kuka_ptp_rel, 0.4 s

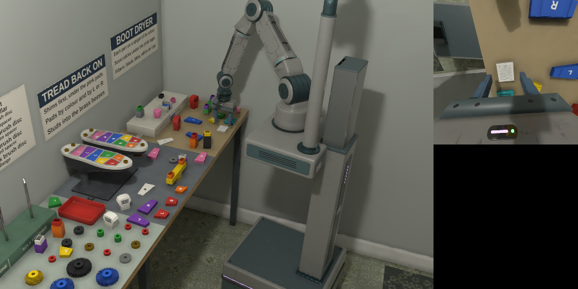R joints 33 46 21 126 -57 18 -60, 441 -95 46, 0 0 -100, 99 14 0, 61. Torso joints 588. Base. Camera -549 1709 1174, 42 -74 -52, -86 -51 3

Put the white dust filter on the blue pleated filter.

PTP_REL {A1 -4.48, A2 3.62, A3 -5.38, A4 -1.43, A5 -3.59, A6 -4.34, A7 3.54}
GRIP(52.0)
